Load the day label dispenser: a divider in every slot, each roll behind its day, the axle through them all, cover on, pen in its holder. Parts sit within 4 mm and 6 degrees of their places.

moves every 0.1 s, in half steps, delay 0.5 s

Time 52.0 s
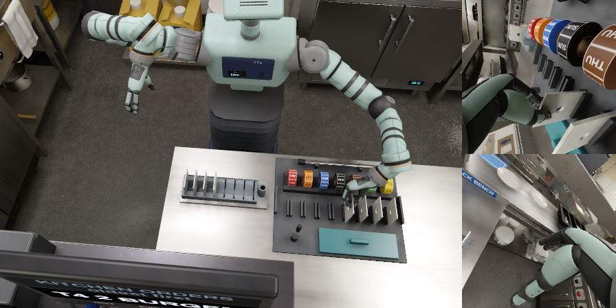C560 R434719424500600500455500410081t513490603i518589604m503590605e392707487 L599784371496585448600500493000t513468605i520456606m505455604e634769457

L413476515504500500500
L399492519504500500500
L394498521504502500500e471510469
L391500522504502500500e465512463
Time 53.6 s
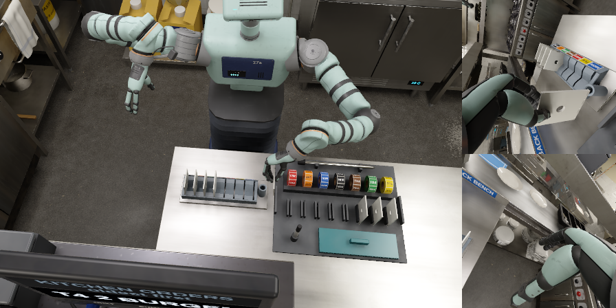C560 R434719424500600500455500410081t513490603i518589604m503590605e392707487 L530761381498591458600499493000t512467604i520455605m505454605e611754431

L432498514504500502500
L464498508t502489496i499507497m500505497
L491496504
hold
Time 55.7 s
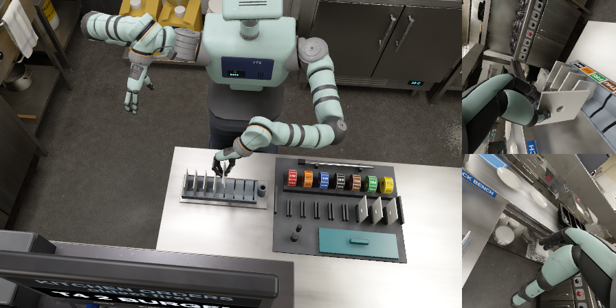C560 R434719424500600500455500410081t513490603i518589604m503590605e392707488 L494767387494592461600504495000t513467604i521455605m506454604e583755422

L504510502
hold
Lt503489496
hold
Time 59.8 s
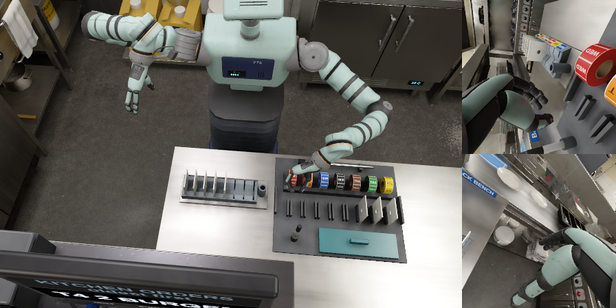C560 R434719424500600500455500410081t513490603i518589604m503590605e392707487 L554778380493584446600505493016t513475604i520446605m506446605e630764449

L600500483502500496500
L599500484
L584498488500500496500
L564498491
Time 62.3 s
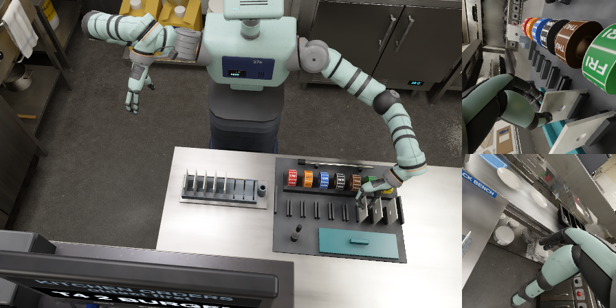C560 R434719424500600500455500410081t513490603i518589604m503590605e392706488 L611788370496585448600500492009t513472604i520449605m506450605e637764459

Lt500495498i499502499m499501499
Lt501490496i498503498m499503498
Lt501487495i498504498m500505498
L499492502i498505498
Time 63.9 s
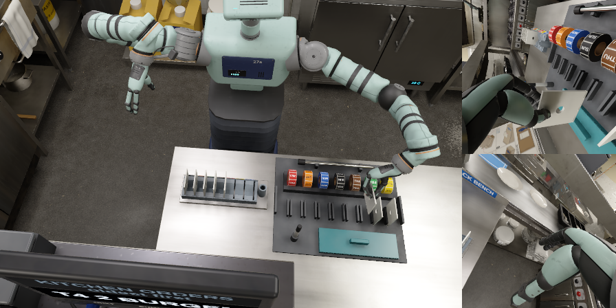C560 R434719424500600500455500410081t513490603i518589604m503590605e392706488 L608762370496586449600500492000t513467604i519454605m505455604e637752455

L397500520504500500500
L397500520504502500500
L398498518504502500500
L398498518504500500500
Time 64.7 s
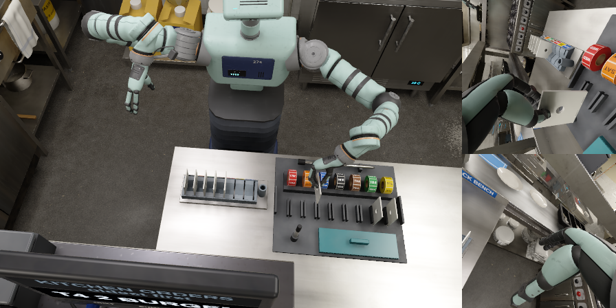C560 R434719424500600500455500410081t513490603i518589604m503590605e392706488 L565761377497589454600499493000t513467604i519454605m505455604e630751446

L399498519504502502500
L399498519504500502500
L401498520504500500500
L404498519504500500500
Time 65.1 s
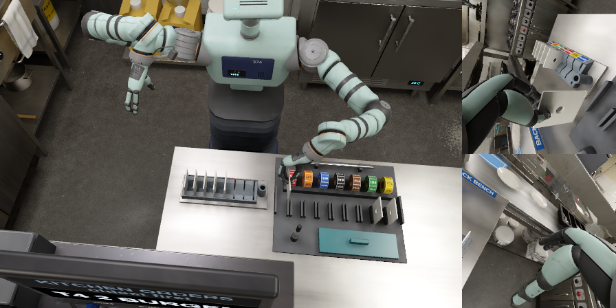C560 R434719424500600500455500410081t513490603i518589604m503590605e392706488 L542761380498590457600499493000t512467604i519454605m505455604e620751437

L416498517504500502500
L436498514
L467498507
hold
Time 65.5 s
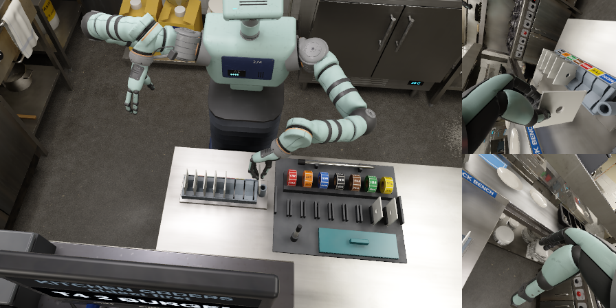C560 R434719424500600500455500410081t513490603i518589604m503590605e392706488 L519762384498592461600499493000t512467604i519454605m505455605e605749428

hold
L505496503
L504500502
L503520504503506504500
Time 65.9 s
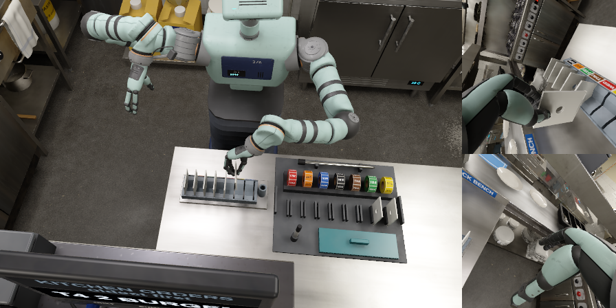C560 R434719424500600500455500410081t513490603i518589604m503590605e392706488 L502762387498593463600500493000t512467604i519454605m505455605e591747423

L504542505504510509500
L505552503502508508500
L504552502502506505500
L504544502
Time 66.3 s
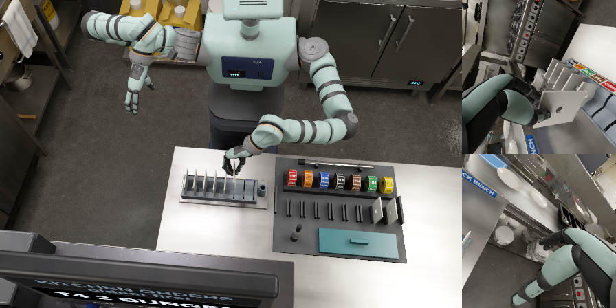C560 R434719424500600500455500410081t513490603i518589604m503590605e392706488 L502762387497593463600500493000t512467604i519454605m505455605e590747422

L501536503500500500500
L501528503
L501520503
L501510503
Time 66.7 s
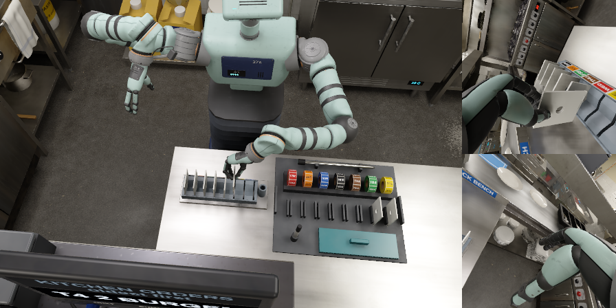C560 R434719424500600500455500410081t513490603i518589604m503590605e391706488 L502772387491593465599505487000t512467604i519454605m505455605e592754423

hold
hold
hold
hold
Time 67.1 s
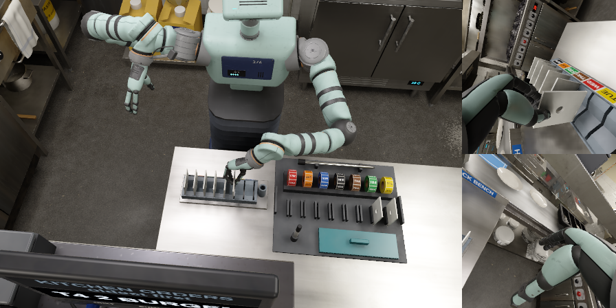C560 R434719424500600500455500410081t513490603i518589604m503590605e392706488 L502779387490593465599506487000t512467604i519454605m505455605e593761425

L504496502
L506498501
hold
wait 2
L502502508493500501500
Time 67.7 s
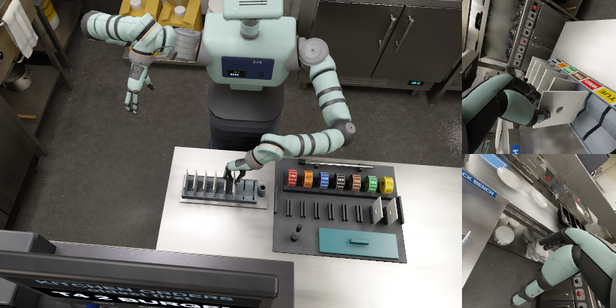C560 R434719424500600500455500410081t513490603i518589604m503590605e392706488 L502781387490593465599505487000t512467604i519454605m505455605e593762425

L501510514484500501500
L501514519478500502500
L504516518477500501500
L504518514486500501500
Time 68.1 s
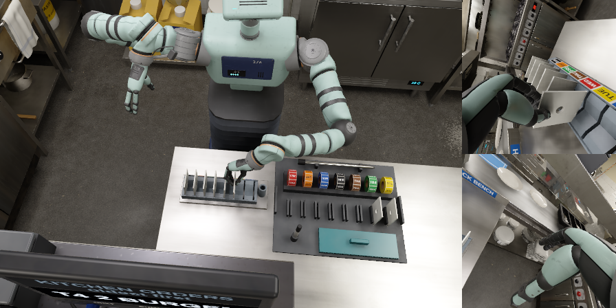C560 R434719424500600500455500410081t513490603i518589604m503590605e392706488 L503781387490593465599505487000t512467604i519454605m505455605e593762425

L502516505495500502500t500493497i500505498m500504498
L501508503t500498499i500502499m500501499
Lt500501500i500499500m500499500
Lt500501500i500498500
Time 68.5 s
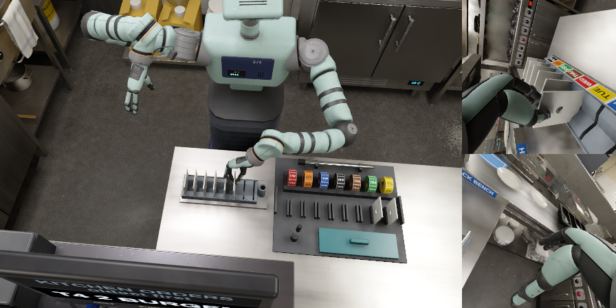C560 R434719424500600500455500410081t513490603i518589604m503590605e392706488 L503783389490589456599505486000t512467604i519454605m505455605e595765427

Lt500501500i500498500m500498500
Lt500502500i499497500m500497500
Lt500503500i499496500m500496500
Lt500503500
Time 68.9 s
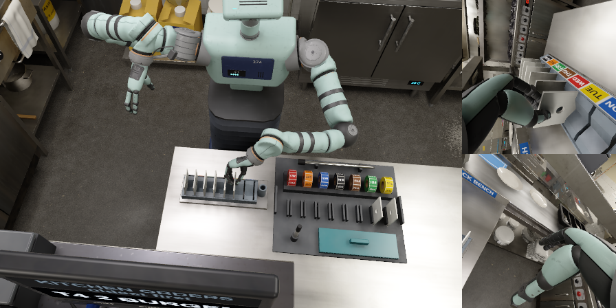C560 R434719424500600500455500410081t513490603i518589604m503590605e392706488 L503787390489586450599504486001t512468604i520454605m505454605e597769428

Li500498500
Lt500502500i501499500
L502492501
L504468502m500499500
L509444500t501503500i500497500m500497500e500472491
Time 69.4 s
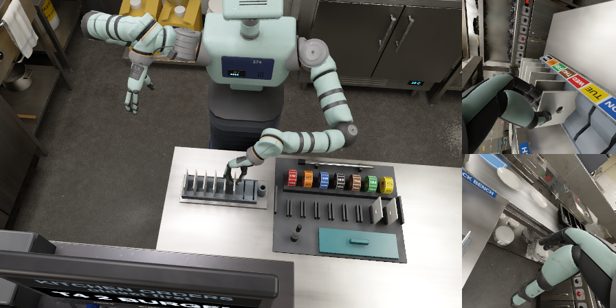C560 R434719424500600500455500410081t513490603i518589604m503590605e392706488 L503787390489586450599504486008t512471604i519450605m505450605e597769428

L531450496
L558470492i500498500
L584486488500498500500
L599496484
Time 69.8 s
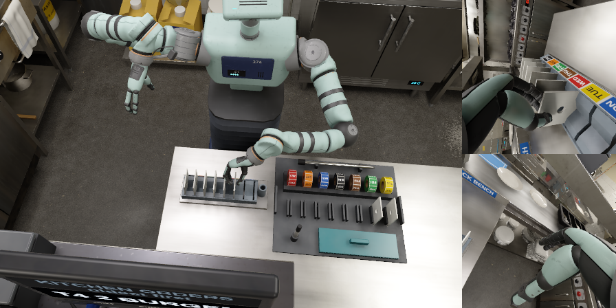C560 R434719424500600500455500410081t513490603i518589604m503590605e392706488 L503786390489586450599504486011t512473604i520449605m505449605e597768428

L605500481499498497500
L607500482
L604500483
L604500483501498498500e554500544
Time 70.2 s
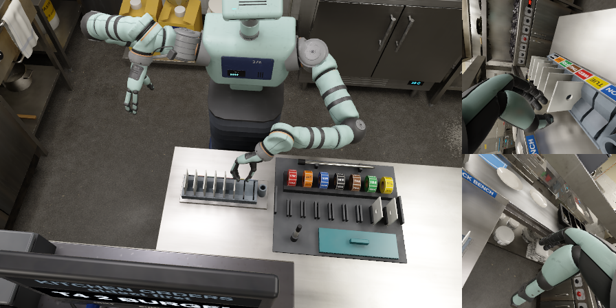C560 R434719424500600500455500410081t513490603i518589604m503590605e392706488 L512777388489586450599504486017t513475604i520446605m505446605e602763429

L604500483
L605500481499498497500
L603500480
L602500482499498497500
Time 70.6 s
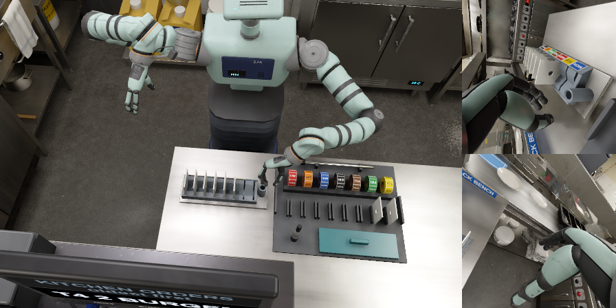C560 R434719424500600500455500410081t513490603i518589604m503590605e392706488 L535777384491586449599503487017t513475604i520446605m505446605e618762438

L604500483
L604500483500496500500
L602498482500496500500
L602498482499498497500
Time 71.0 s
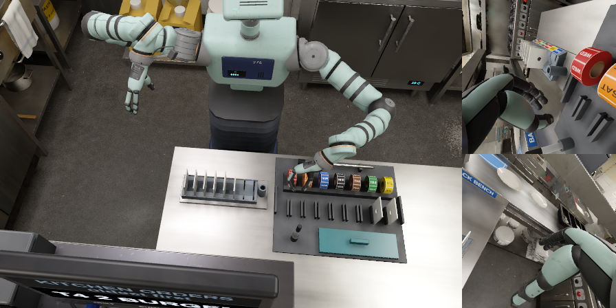C560 R434719424500600500455500410081t513490603i518589604m503590605e392707488 L558778380492586449599502488017t513475604i520446605m505446605e630761448

L602500482
L602500482499498497500
L601500484499496497500
L599500484
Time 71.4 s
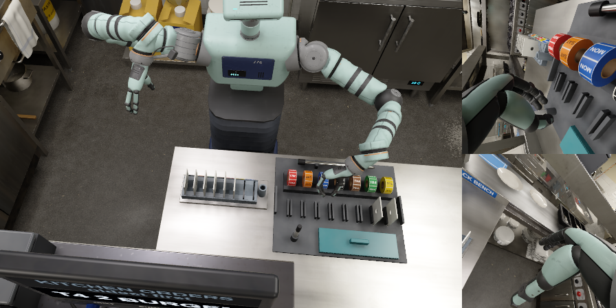C560 R434719424500600500455500410081t513490603i518589604m503590605e392707488 L579778377493586449599503490017t513475604i520446605m505446605e636759457

L587500485
L567500488500498496500
L535498494
L509496500
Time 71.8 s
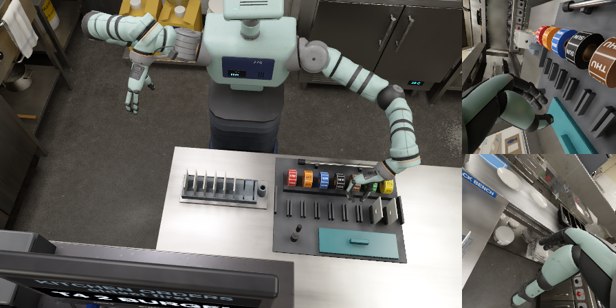C560 R434719424500600500455500410081t513490603i518589604m503590605e392707487 L602779372494585448600502490017t513475604i520446605m505446605e638758460

hold
hold
hold
hold
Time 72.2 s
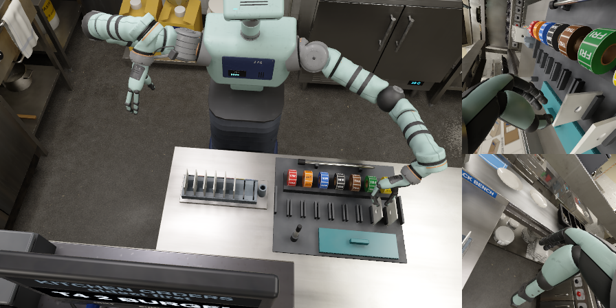C560 R434719424500600500455500410081t513490603i518589604m503590605e392707487 L622779369495585448600501492017t513475604i520446605m505446605e637757457

L496498500
hold
L496496503
hold
hold
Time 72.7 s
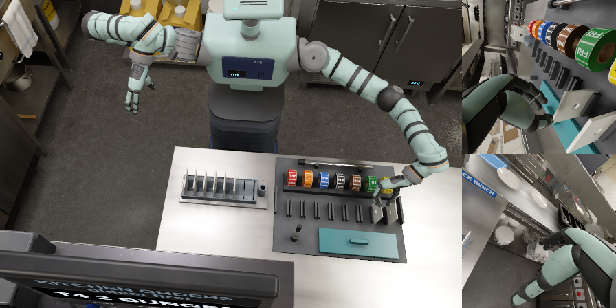C560 R434719424500600500455500410081t513490603i518589604m503590605e392707487 L623779369496585448600500492017t513475604i520446605m505446605e637756457

hold
L501514503
L504532502t500498500i500503500m500502500
L504538502t500496500i500505500m500504500
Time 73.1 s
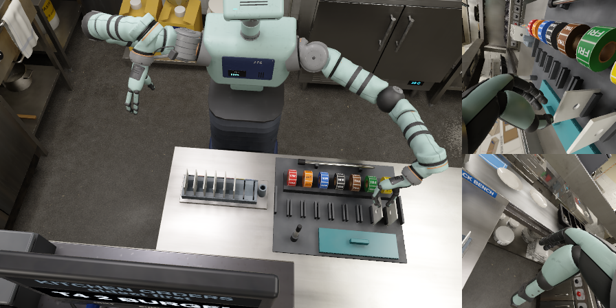C560 R434719424500600500455500410081t513490603i518589604m503590605e392707487 L622779369496585448600500492017t513475604i520446605m505446605e637756457

L501534503i500505500
L498518504t500496500i500505500m500504500
L498502504t500497500i500505500m500504500
Lt500497500i500505500m500504500
Lt500497500i500506499m500504500
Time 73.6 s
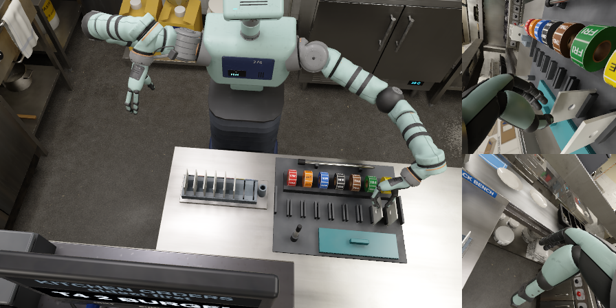C560 R434719424500600500455500410081t513490603i518589604m503590605e392707487 L623782369496585448600500492017t513475604i520446605m505446605e637758457

Lt499496500m500504500
Lt499500500i499501499
Lt500495498i499503499m500501499
Lt501490496i498505498m500502498
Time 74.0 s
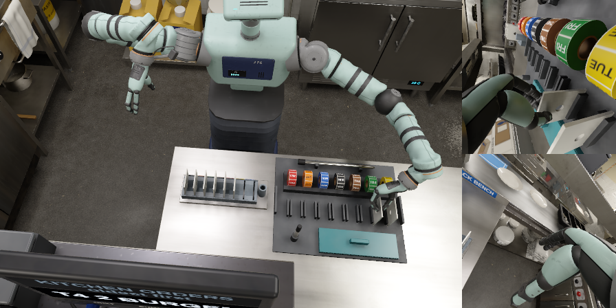C560 R434719424500600500455500410081t513490603i518589604m503590605e392707487 L623788369496585448600500492006t513471604i520453606m505452605e637761458

L499492502t501487496i498507498m499503498
L499472502t501489496
L499446502m500504498
L498422504
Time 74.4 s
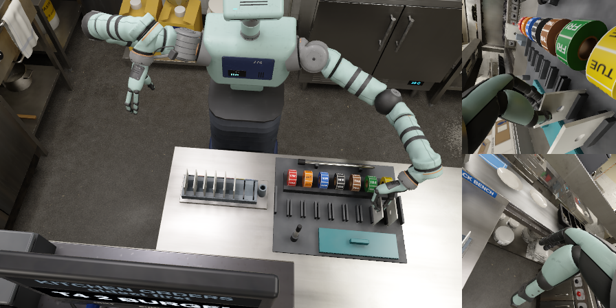C560 R434719424500600500455500410081t513490603i518589604m503590605e392707487 L623788369496585448600500492002t513470605i521456605m505456605e637761458

L498408504
L491404504
L477414506
L449444511502500501500
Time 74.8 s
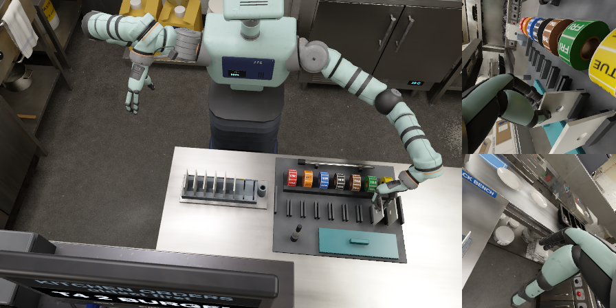C560 R434719424500600500455500410081t513490603i518589604m503590605e392707487 L623786369496585448600500492000t513468604i520456606m505455605e637760457

L420472514504500500500
L403488516504500500500e501498503
L398496518504500502500
L394500521504500502500
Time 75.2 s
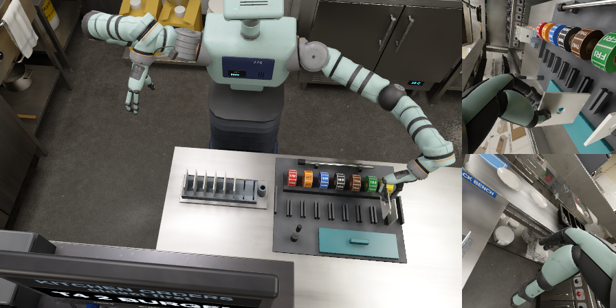C560 R434719424500600500455500410081t513490603i518589604m503590605e392707487 L622768369496585448600500492000t513468604i520456606m506455605e636751455

L392500520504500500500
L395500519504502500500
L395500519504502502500
L395500519504500502500
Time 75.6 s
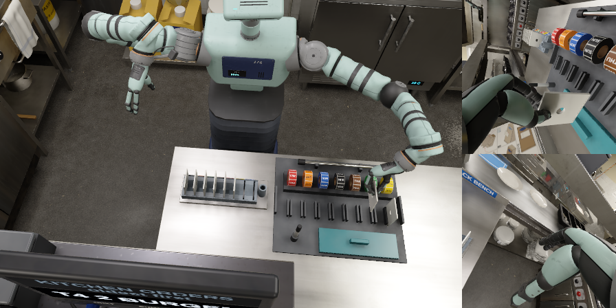C560 R434719424500600500455500410081t513490603i518589604m503590605e392707487 L607760371497587450600499493000t513468604i520456606m506455605e637748455

L395498519504500500500
L395498519504500500500
L395498519504500502500
L395498519504502502500
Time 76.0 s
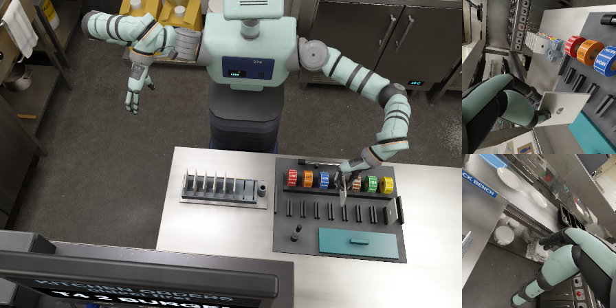C560 R434719424500600500455500410081t513490603i518589604m503590605e392706487 L587760374498588453600499493000t513468604i520456606m506455605e634749452

L397498520504502500500
L397498520504500500500
L397498520504500502500
L397498520504500502500
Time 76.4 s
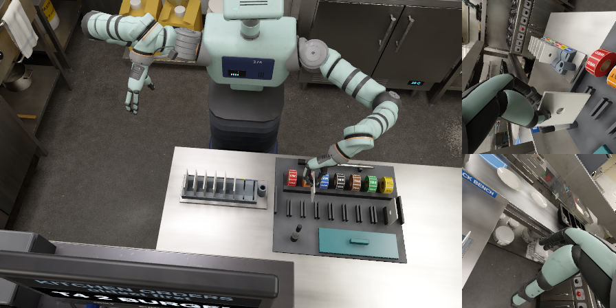C560 R434719424500600500455500410081t513490603i518589604m503590605e392706488 L561761378498590456600499493000t513468604i520456606m506455605e628749444

L401498520504500500500
L415498516
L434498513502500501500
L464496508
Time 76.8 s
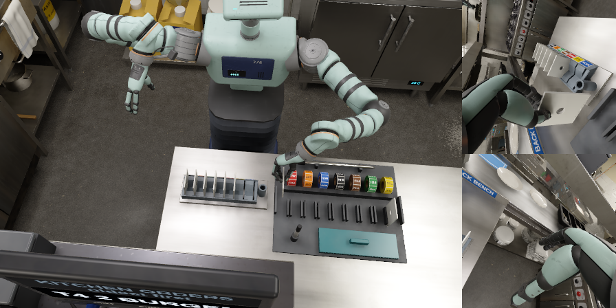C560 R434719424500600500455500410081t513490603i518589604m503590605e392706488 L537762382498591460600499493000t513468604i520456606m506455605e616748434

L491496504
hold
hold
hold
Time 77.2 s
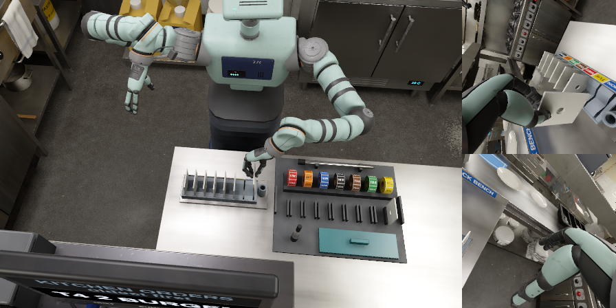C560 R434719424500600500455500410081t513490603i518589604m503590605e392706488 L516762385498593462600499493000t513468604i520456606m506455605e601746426

hold
L504498502
L505498503
hold
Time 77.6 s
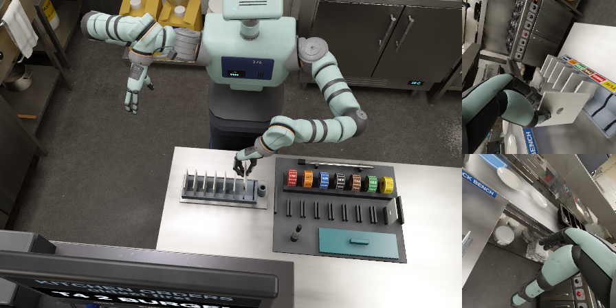C560 R434719424500600500455500410081t513490603i518589604m503590605e392706488 L511762386498593463600499493000t513468604i520456606m506455605e597746424

hold
hold
L501518503504500509500
L503540504508500515500
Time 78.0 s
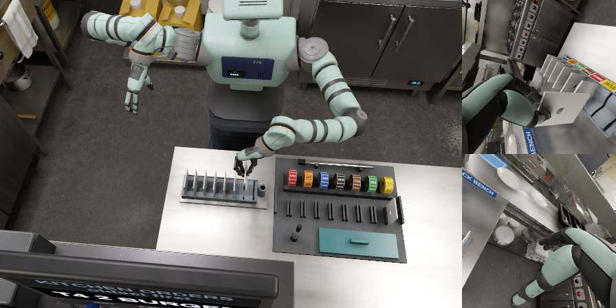C560 R434719424500600500455500410081t513490603i518589604m503590605e392706488 L511762386498593463600500493000t513468604i520456606m506455605e598746424

L504552502507500513500
L504554502504498509500t502490496
L502548501
L501538503
L501530503
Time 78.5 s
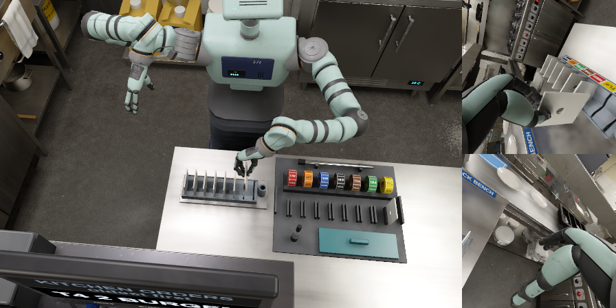C560 R434719424500600500455500410081t513490603i518589604m503590605e392706488 L511764386495593464600503493000t513468604i520456606m506455605e599748425

L501520503
L502510501
hold
hold
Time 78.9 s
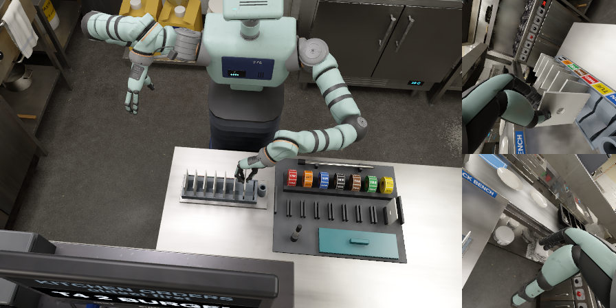C560 R434719424500600500455500410081t513490603i518589604m503590605e392707488 L511775386489594467599510494000t513468604i520456606m506455605e601758427

hold
L502502508493500501500
L503510515483500502500
L503514520478500502500
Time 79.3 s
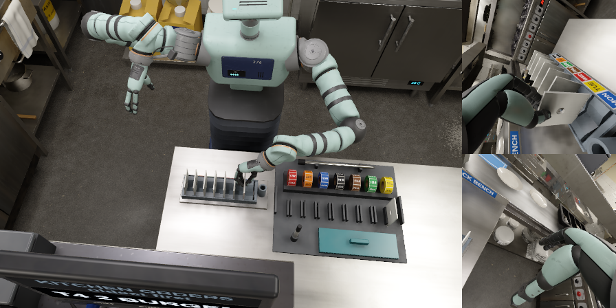C560 R434719424500600500455500410081t513490603i518589604m503590605e392706488 L511781386489594467599510494000t513468604i520456606m506455605e601762428

L504516518477500501500
L502516513484500501500
L501514507t502492498i499505498
L501510503t501497499i500502499m500501499
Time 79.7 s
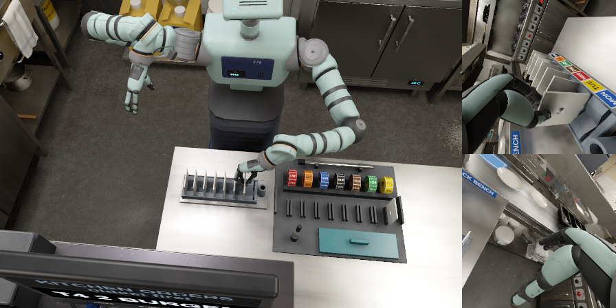C560 R434719424500600500455500410081t513490603i518589604m503590605e392706488 L511782387489592464599510494000t513468604i520456606m506455605e602762428

Lt500501500i500499500m500499500
Li500498500m500498500
Lt500502500i500498500m500498500
Lt500502500i500497500m500497500
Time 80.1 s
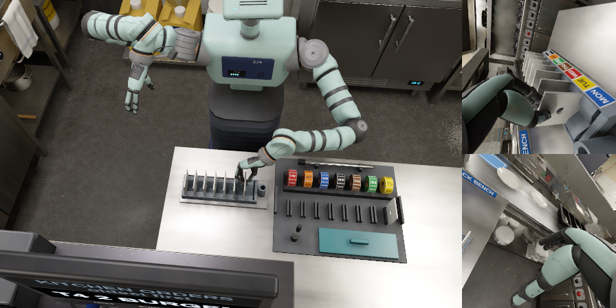C560 R434719424500600500455500410081t513490603i518589604m503590605e392706488 L511786389488587451599510493000t513468604i520456606m506455605e605767431

Lt500503500i499497500m500497500
Li500494500m500496500
hold
L501496503i500497500
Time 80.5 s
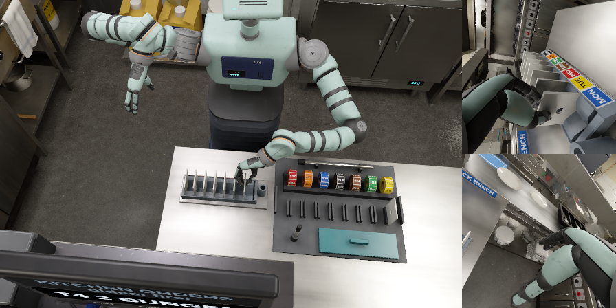C560 R434719424500600500455500410081t513490603i518589604m503590605e392706488 L511787389488587452599510493003t513470604i520455606m506454605e605768432

L501492503m499499501
L502466501
L509444500t500503501i500498500m500497501
L533450497
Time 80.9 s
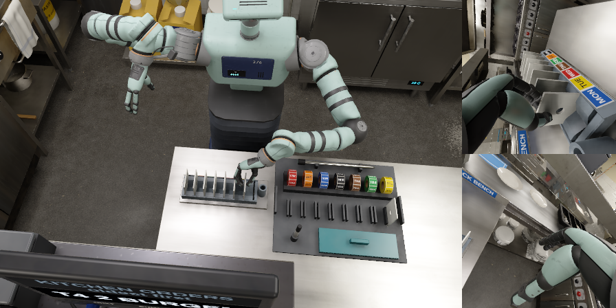C560 R434719424500600500455500410081t513490603i518589604m503590605e392706488 L511787389488587452599510493010t513472604i520450606m506450604e605768432

L562470490m500498500
L589486486498500499500t500501500
L604496483499500497500e566500542
L609500483499500497500
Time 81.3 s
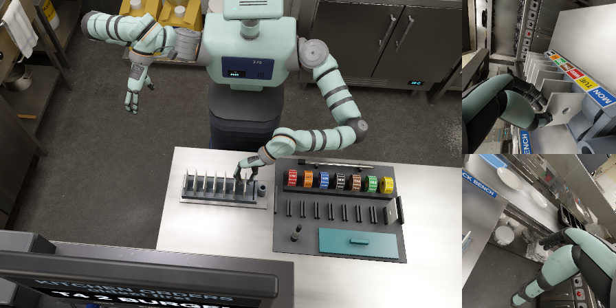C560 R434719424500600500455500410081t513490603i518589604m503590605e392707488 L512783389488587452599509493012t513473604i520448606m505448605e605767431

L607500482499500497500
L607500482499500497500
L607500482499500497500
L607500482499500497500
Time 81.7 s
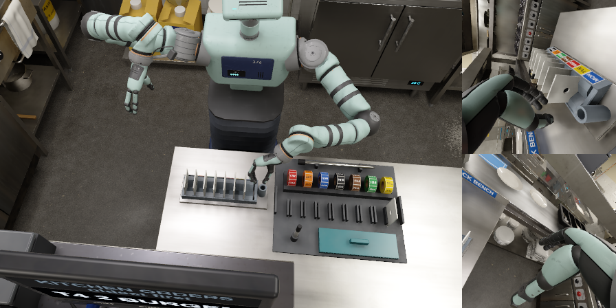C560 R434719424500600500455500410081t513490603i518589604m503590605e392707488 L527777386488586451599509492017t513475605i520446606m505446606e614761435

L607500482500500496500
L607500482498500495500
L607500482
L607500482499498497500
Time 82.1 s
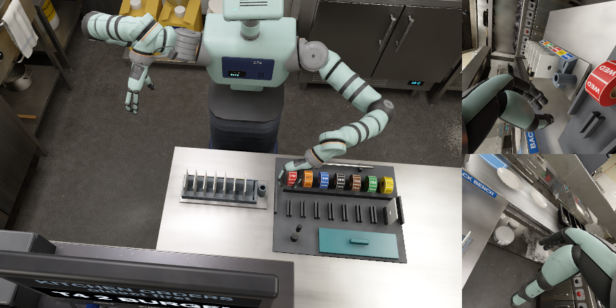C560 R434719424500600500455500410081t513490603i518589604m503590605e392707487 L550778382489586451599508492017t513475605i520446606m505446605e628760446

L607500482499498497500
L607500482498500495500
L604500483
L604500483
